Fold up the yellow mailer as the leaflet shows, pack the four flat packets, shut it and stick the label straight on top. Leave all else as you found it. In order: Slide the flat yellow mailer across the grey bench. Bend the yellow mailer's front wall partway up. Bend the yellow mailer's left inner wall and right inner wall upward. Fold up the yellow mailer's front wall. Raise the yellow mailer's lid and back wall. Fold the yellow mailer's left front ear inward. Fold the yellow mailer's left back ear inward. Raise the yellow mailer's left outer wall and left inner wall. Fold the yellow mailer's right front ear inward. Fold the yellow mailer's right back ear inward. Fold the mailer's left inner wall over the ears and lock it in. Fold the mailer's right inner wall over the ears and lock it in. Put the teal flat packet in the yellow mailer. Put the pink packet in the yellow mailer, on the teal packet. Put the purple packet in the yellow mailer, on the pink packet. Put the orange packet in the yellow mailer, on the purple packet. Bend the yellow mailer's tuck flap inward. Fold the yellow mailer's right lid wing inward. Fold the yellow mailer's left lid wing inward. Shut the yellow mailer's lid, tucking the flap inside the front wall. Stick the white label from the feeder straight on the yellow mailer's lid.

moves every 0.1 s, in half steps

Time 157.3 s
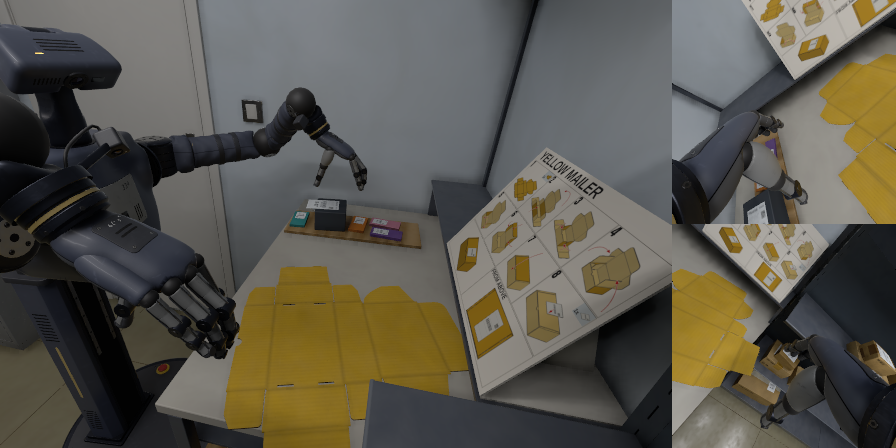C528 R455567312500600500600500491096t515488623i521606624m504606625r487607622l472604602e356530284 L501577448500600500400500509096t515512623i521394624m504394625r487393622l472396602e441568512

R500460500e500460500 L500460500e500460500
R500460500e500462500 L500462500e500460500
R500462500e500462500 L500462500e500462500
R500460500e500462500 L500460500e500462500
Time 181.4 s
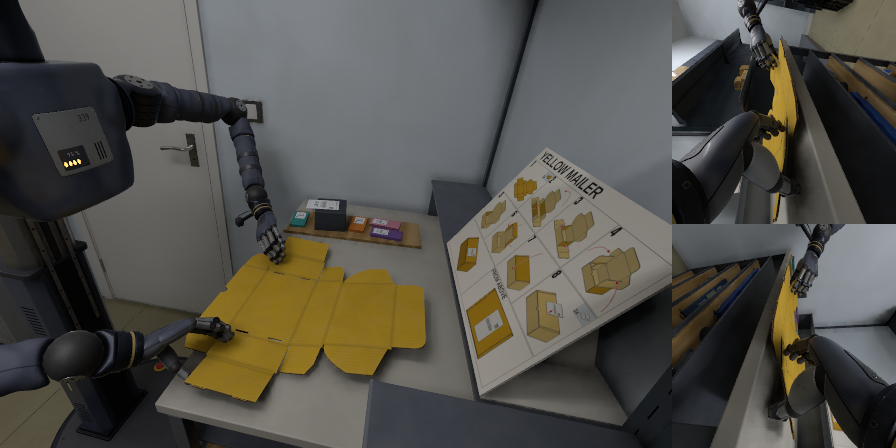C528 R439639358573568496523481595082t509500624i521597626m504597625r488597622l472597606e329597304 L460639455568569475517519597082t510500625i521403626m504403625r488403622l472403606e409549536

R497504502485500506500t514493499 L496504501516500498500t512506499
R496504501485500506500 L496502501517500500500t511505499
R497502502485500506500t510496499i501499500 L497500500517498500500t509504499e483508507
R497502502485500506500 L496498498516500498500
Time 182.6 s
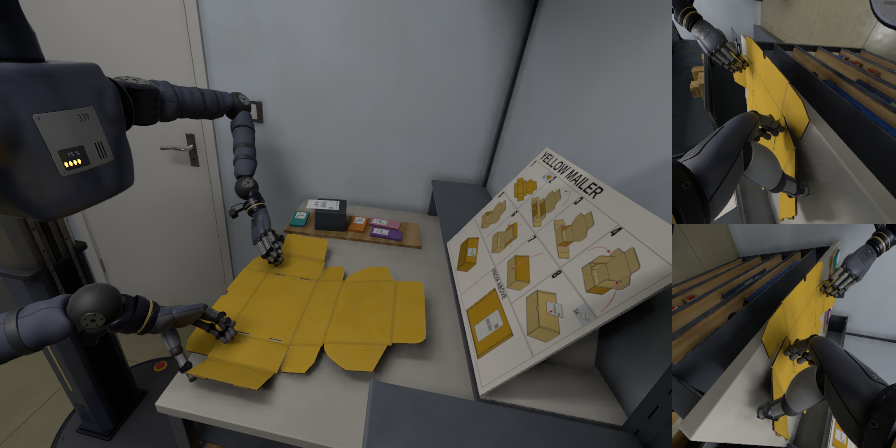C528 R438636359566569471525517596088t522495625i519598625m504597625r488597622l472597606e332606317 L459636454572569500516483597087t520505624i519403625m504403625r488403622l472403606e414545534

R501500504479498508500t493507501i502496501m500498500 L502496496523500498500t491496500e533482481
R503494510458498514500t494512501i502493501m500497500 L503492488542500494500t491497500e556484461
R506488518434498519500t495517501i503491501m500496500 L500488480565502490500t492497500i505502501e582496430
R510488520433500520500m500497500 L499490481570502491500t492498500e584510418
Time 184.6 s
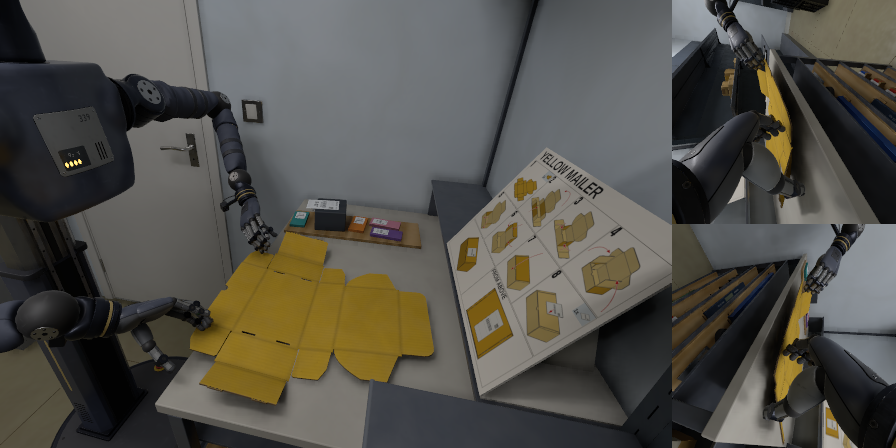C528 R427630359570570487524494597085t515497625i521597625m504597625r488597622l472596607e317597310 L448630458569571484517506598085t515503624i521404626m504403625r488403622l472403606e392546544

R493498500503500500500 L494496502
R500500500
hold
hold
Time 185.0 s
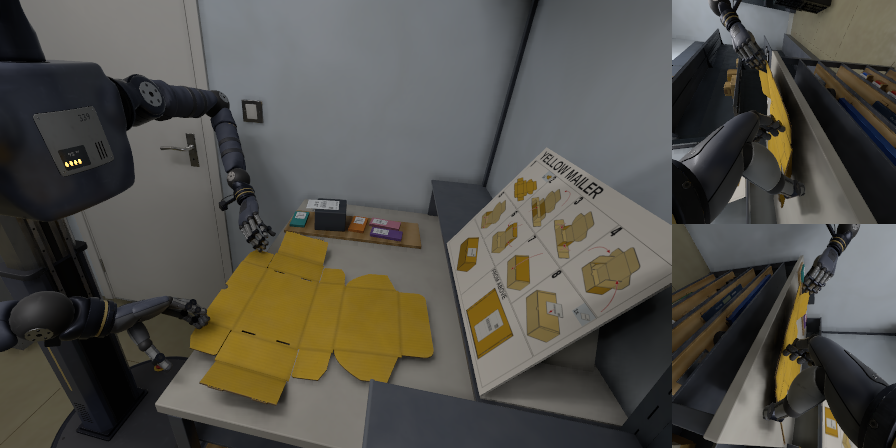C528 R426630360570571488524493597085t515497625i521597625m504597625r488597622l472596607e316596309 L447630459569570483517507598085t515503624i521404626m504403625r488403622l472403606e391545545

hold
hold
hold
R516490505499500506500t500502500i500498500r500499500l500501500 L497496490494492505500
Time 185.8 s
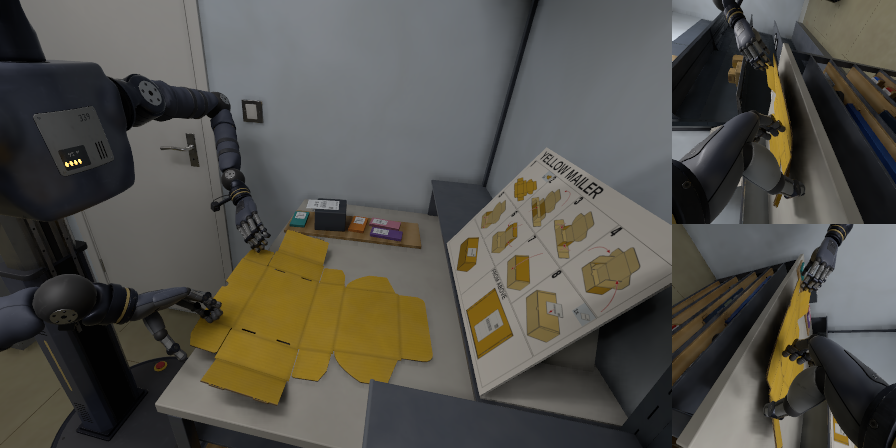C528 R433626362562578488524496597081t515500625i521595626m504596625r488596622l472597606e330601311 L445628455565575487504514599085t515503624i521404626m504403625r488403622l472403606e392547544

R575460524502500530500t500505500i500497500m500498500e642538537 L476482461478460521500
R593458536504500539500t500499500i500499500m500499500r500498500l500499501e680522539 L472478451469450525500
R598476545508502544500t500506500i500497500m500497500e679500547 L471480450462446526500
R597496558510504545500t500498500i500501500m500499500r500498500l500499501e658488563 L475482449461444521500
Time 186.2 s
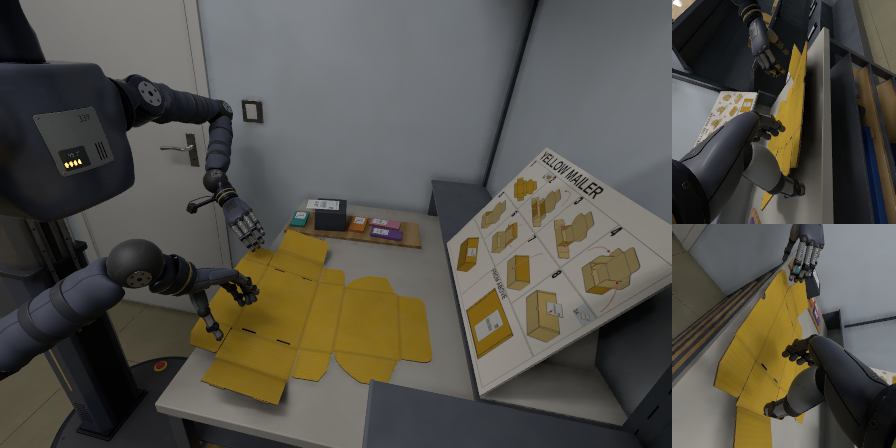C528 R450620369538592490525500597078t515501625i521593626m504594625r488595622l472596607e364606320 L439624445554583490466532589085t515503624i521404626m504403625r488403622l472403606e394554542

R593510573513508545500t500507500i500497500m500498500 L483486453461446514500
R585522579514510542500t500497500i500501500m500500499r500498500l500499501e623464563 L488496457463448507500
R573534573512512536500t500505500i500497500m500498500e600452535 L492516456464446502500
R557544555509510526500t500498499i501500500m500499500e571456520 L494534455463446497500
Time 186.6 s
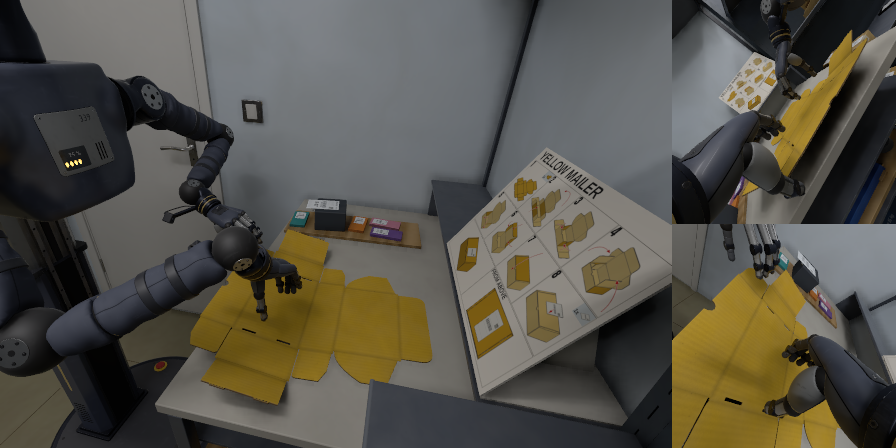C528 R466623384509599497531500595075t515503625i521592626m504593625r488593622l472594607e391599332 L436623436552585488436548561085t515503624i521404626m504403625r488403622l472403606e395575533

R534556530507506512500t500507500i500496500m500498500e532482516 L492546456467448492500
R512566513t500497499i500501499m500500501e501504514 L488550459473454490500
R502572506503502498500i500501500m500500501 L486546468478462491500
R501562504m500501500 L493538478486474491500
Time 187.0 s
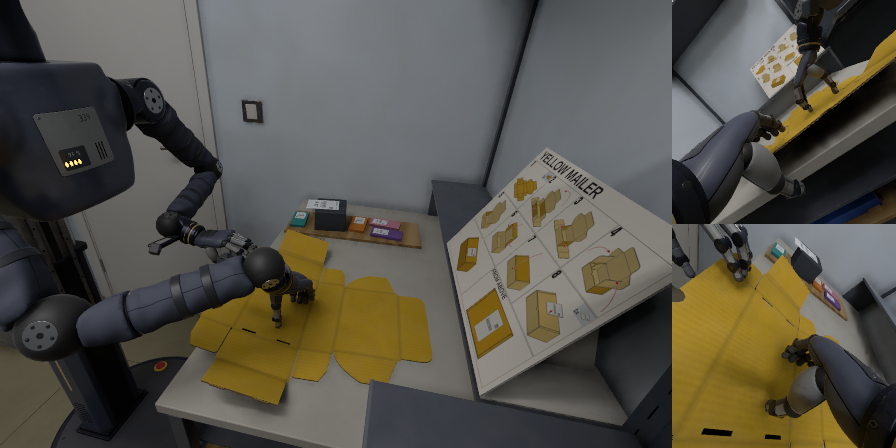C528 R472636390500600500534500594071t515505625i521590625m504592626r488592622l472594607e395597336 L435633427560579489424561521085t515503624i521404626m504403625r488403622l472403606e386597516

R500538500t500498500m500500499 L512528486494486495500e497528465
L530516490e516510481
R499520496 L546510491e523502491
L547508493
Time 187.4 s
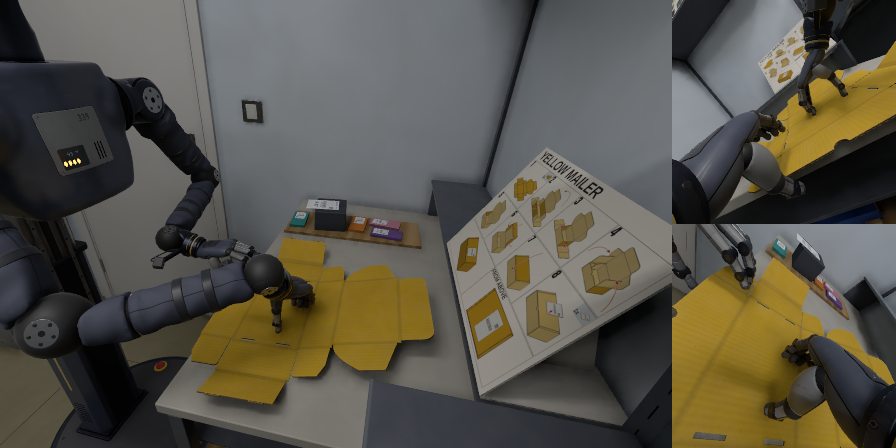C528 R473640391501600501535499594076t515501624i521591626m504591625r488592622l472594607e395597337 L439638424564576491424565511085t515503624i521404626m504403625r488403622l472403606e388601511

Rm500502501 L529502496
L512500499
Rt499502501i499501500
hold
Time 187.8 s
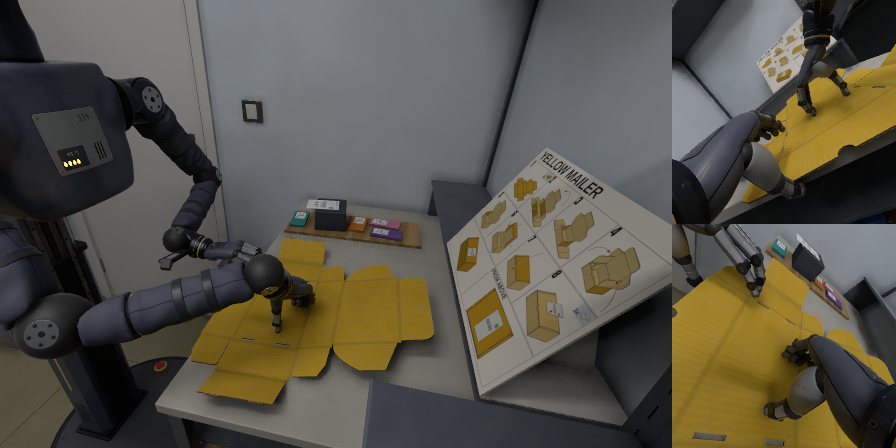C528 R473640391501600501535499594076t515501624i521592626m504591625r488592622l472594607e395597337 L443638424564576491424564511086t515504624i521404626m504403625r488403622l472403606e389601510

Rm500503501
Lt500498501
Rt499501500 L504502499
Rt500504500i500499500m500500501 L506504498
Rt500508500i500497500m500499500 Lt500497501
Rt500510500i500496500m500498500 Lt500496500
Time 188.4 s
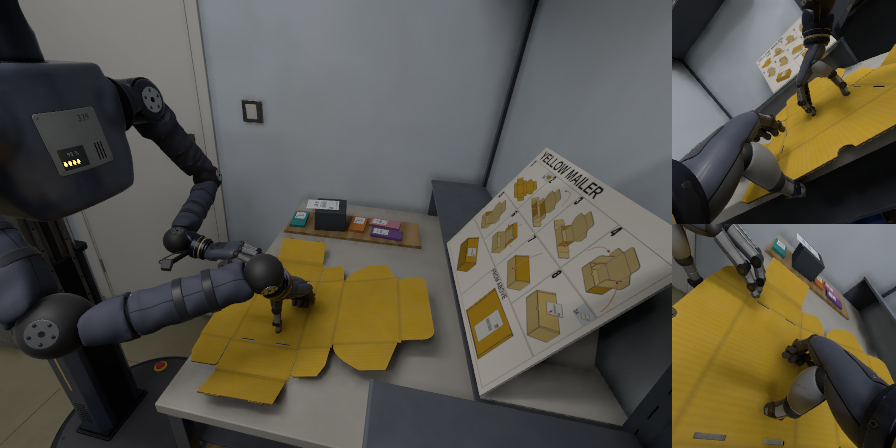C528 R473640391501600501535499594075t515501624i521591626m504591625r488592622l472594607e395597337 L443639424564576491424564511087t515505624i521404626m504403625r488403622l472403606e389601510

Rt500509500
Rt500506500i500498500m500499500 L504500499
Rt500505500i500499500 L503490500t500496501
Rt500504501m500500501 L503478500
Rt500503501i501500500 L504466499
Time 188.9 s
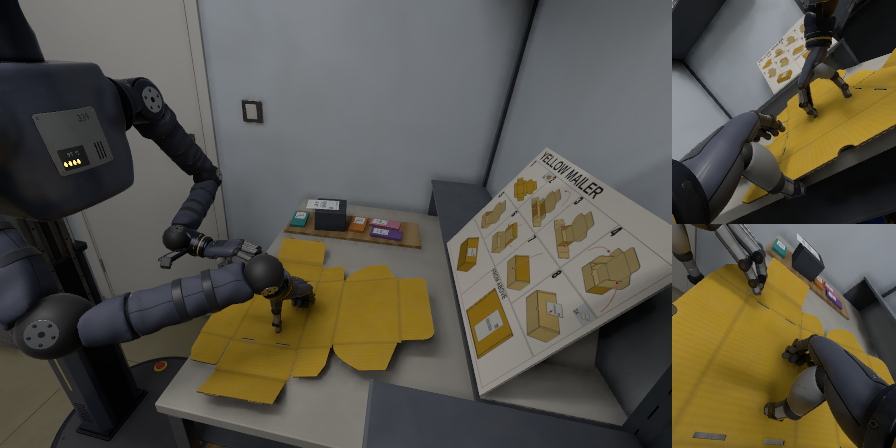C528 R473640391501600501535499594075t515501624i521590625m504591625r488592622l472594607e395597337 L443636424564576491424564511085t515504624i521404626m504403625r488403622l472403606e389601511

L510454497500500503500
L526446495500500507500e527488503
Rt499502500i500501500 L547442493502500513500
L566450489504500519500
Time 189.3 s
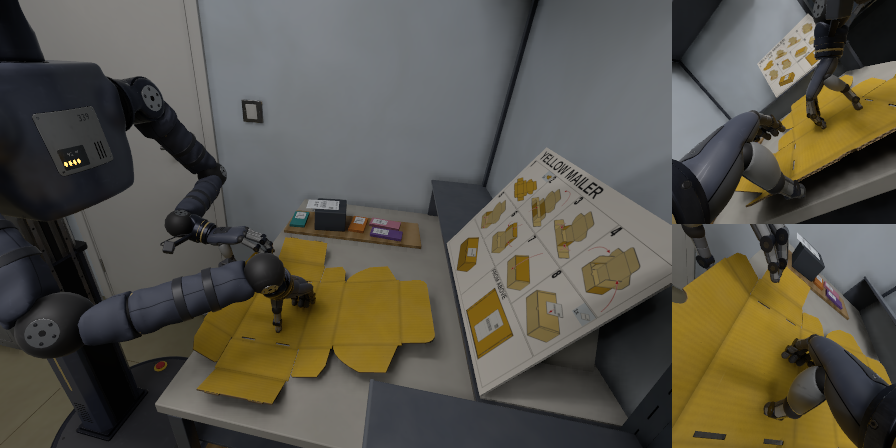C528 R473639391501600500535499594075t516501624i521591625m504591625r488592622l472594607e395597337 L448626423560580491421561511087t514505624i521404626m504403625r488403622l472403606e394598511

L579464486503500525500t501494501
L579482486502500523500
L575498487503500520500t501492501e552486479
L571516488502500516500t502491501e545488480
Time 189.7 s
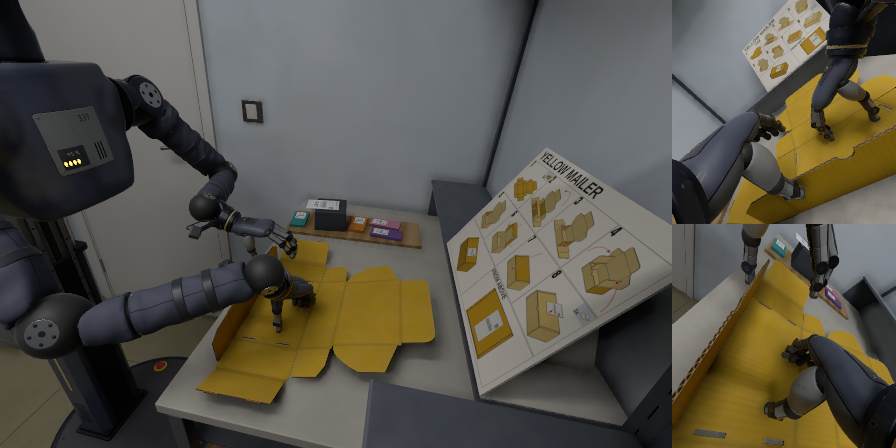C528 R473640391501600501535499594075t516502624i521591625m503591625r488592622l472594607e395597337 L463622421546589493412546513088t514506624i521404626m504403625r488403622l472403606e405596507

L567534490501500512500t502491501
L554538493501500512500t502491501
Rm501500500 L538532494503500510500t502493501
L510510497502500509500
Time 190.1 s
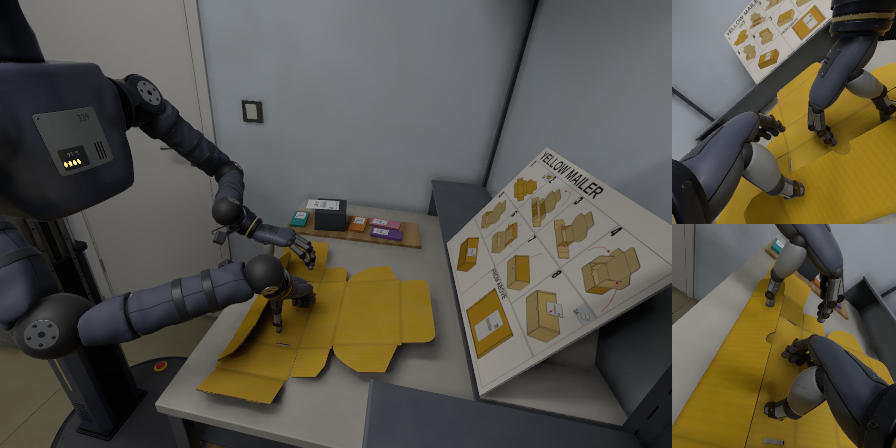C528 R473640391501600501535499594075t515502624i521591625m503592625r488592622l472594607e395597337 L473627419537593495408538514086t514504624i521404626m504403625r488403622l472403606e410595504

L485490503502498509500t503492502
L469472505502498509500
L462460508501500512500
L467454512501500514500e514482512
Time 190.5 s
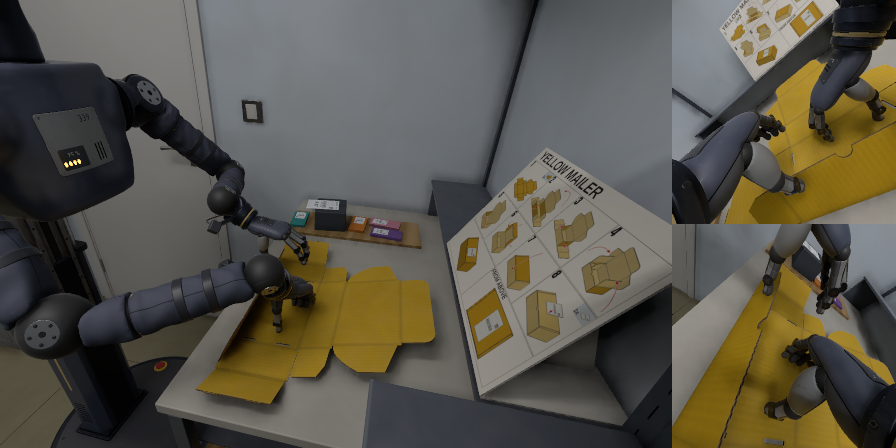C528 R473640391501600501535499594075t515502624i521591625m504592625r488592622l472594607e395597337 L467622421530595495406530514081t516499625i521404626m504403625r488403622l472403606e411594505

L479454518503500518500t500499500i500499500m500499500r500499500l500498499e520476510
R496512495 L504468519504502519500t500501500
R494502495500500497500 L536488518505504516500t499506499i500498500m500499500r500499500
R489494495498500491500 L576500519502508513500t499509499i500497500m500497500r500497500l499496498
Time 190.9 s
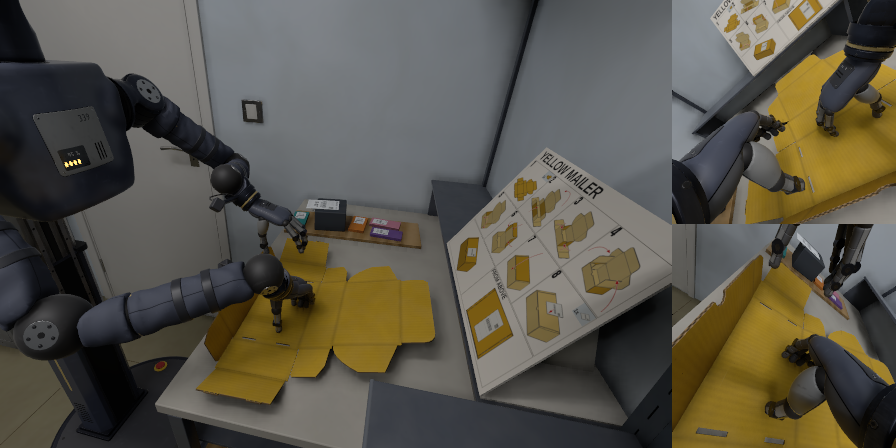C528 R473640391501600500535499594074t515503624i521591625m504592625r488592622l472594607e394598337 L465615424519598497403519515081t517499625i521403626m504402625r488402622l473403606e415589507

R484486499495500484500 L607504521501514512500t499506499i500499500m500499500r500498500l499498499
R465488503487500462500t501499500 L624504523502516509500t499507499i500496500m500495500r500495500l499495498
R443496507482502439500 L631502523503516508500t499503500i500497500m500499500r500499500l500498499
R450500510487502448500 L595500515502512506500t500504499i500496499m500495500r500496500l500495497e537470486
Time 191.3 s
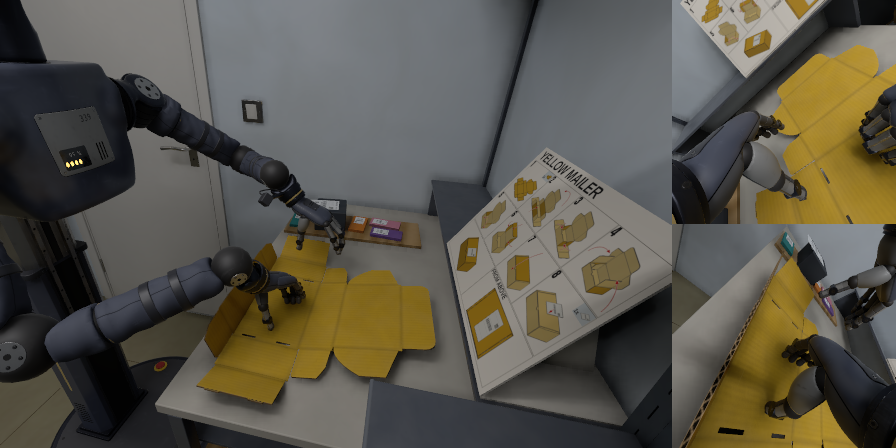C528 R466638391529595492535498594074t515503624i521591625m504592625r488592622l472594607e381604330 L492616429509600498404509526096t515509624i521397625m504398625r488398622l472399604e423581506

R476498505t500499500 L541498505
Ll500498499
L501504502
hold
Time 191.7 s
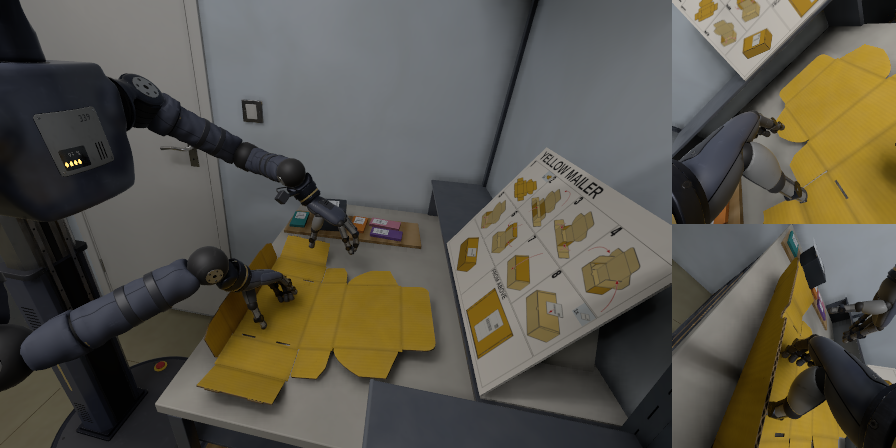C528 R464637392538592489535496594075t515502624i521591625m504592625r488592622l472594607e375606329 L498616430508600498405508529096t515511623i521399626m504395625r488395622l472396603e426579505

hold
R488504501496500488500 L546500498502506503500
R482510503493500478500 L592502500502510506500t500501500i500496499m500499500r500499500l500499500
R487522502495500484500 L605508495502512509500
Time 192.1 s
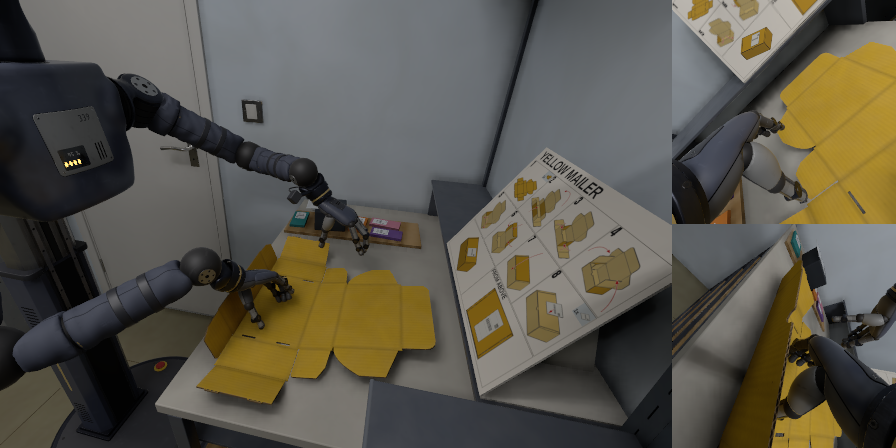C528 R462638392543589488535496594075t515502624i521591625m504592625r488592622l472594607e371608329 L504616430506600498405507531096t515511623i521399626m504395625r488395622l472397603e430577501

R496528501497500492500 L593518491503512508500t500501500i500496499m500499500r500498500l500499499
R499522498 L576518492504510505500m500499500r500499500
Ri500501500 L558518495502506503500
R502520496500500503500t504502501i501501500 L535512497
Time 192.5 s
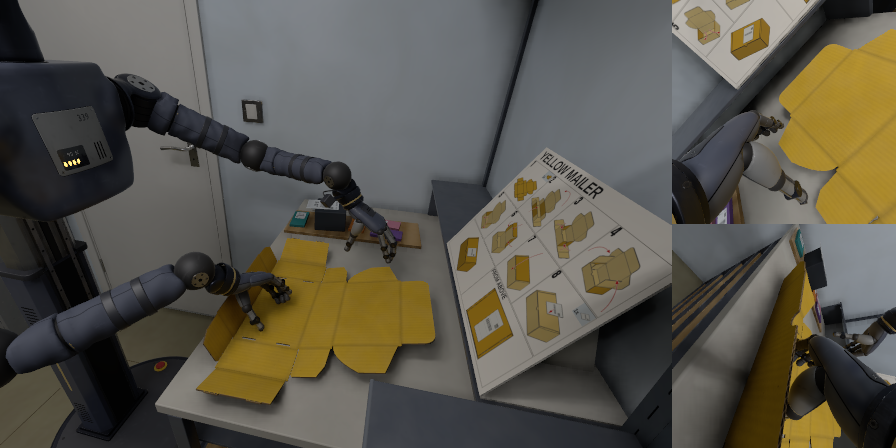C528 R461640393549586486535495594076t512501624i520591625m504592625r488592622l472594607e369609329 L523620429500600500408500539096t515512623i521396625m504394625r487393622l473399604e438573488

Ri502501500 L513506498500502500500
Rt505502501
Rt506502501i503502500
Rt507503500
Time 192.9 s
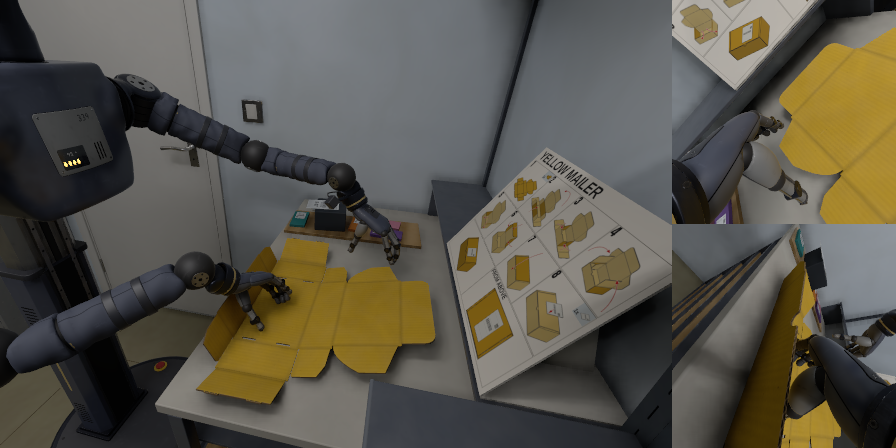C528 R461640393549586486535495594076t512501624i520591625m504592625r488592622l472594607e369609330 L524620429500600500408500540096t515512623i521396625m504394625r487393622l473399604e439573486

hold
Rt508503500i503502500
Rt508503501
Rt508503501 L504504502
Rt509503501
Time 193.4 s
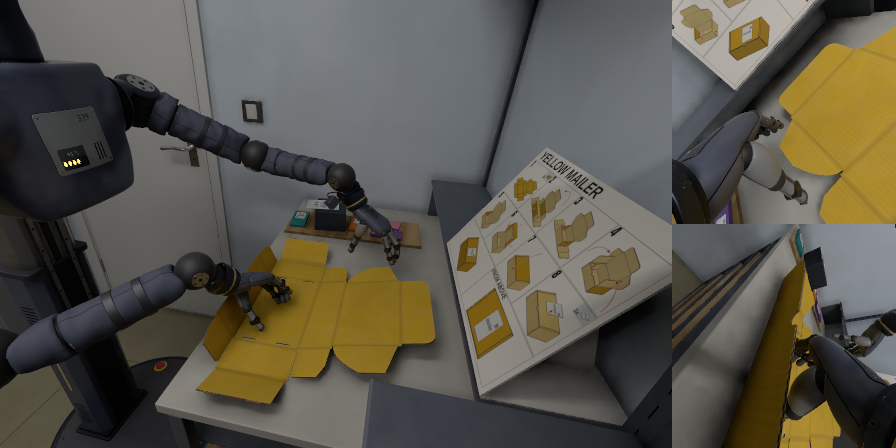C528 R462640392549586486535495594076t513501624i521591625m504592625r488592622l472594607e369609329 L525620429500600500408500540096t515512623i521396625m504394625r487393622l473399604e439573486

Ri503502500
R500520497t509504501i503502500 L504504499
Rt509504501i503502501
Rt509504501
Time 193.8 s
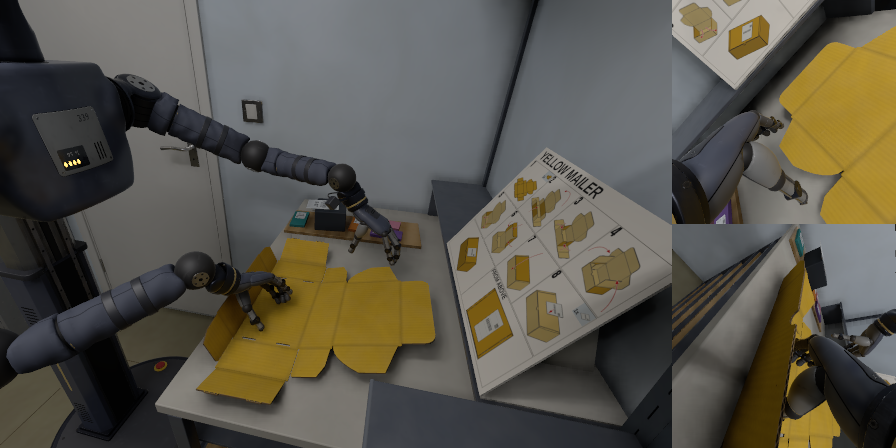C528 R462639392549586486535495594076t514501624i521591625m504592625r488592622l472594607e369609329 L525620429500600500408500540096t515512623i521396625m504394625r487393622l473399604e439573486

Rt510504501 L511518495
Ri502503500 L525550489501500502500
L532566489
Rt510504501 L527554490501500502500
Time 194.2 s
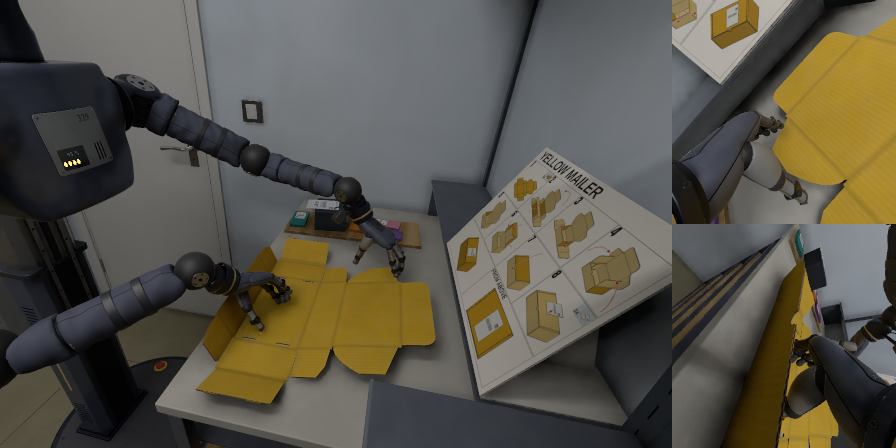C528 R462639392550586486534495594075t514501624i521591626m504592625r488592622l472594607e369609329 L529630427499600501408499540096t515512623i521396625m504394625r487393622l473399604e440574479

L514532495501500504500
L494510499502500506500
Rt511504500i502503499 L482492503502498506500
L479478505505498506500
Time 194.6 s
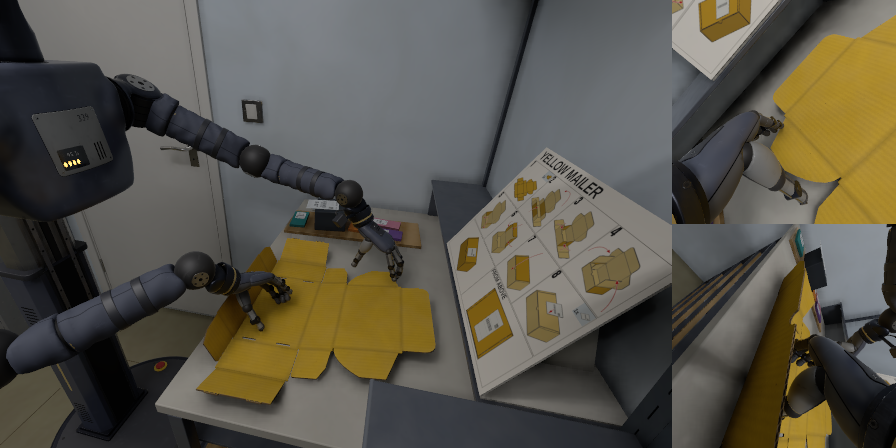C528 R462639392549586486535495594075t514502625i521592626m504592625r488592622l472594607e369609329 L527631427496600502408495539096t515512623i521396625m504394625r487393622l473399604e440574477

L481460504503500508500
L480442503503500508500e505478531
L475432506503500508500t500498501i500501501m500501500r500503500l499498499
L469430505502502506500t500491502i500505501m500502500
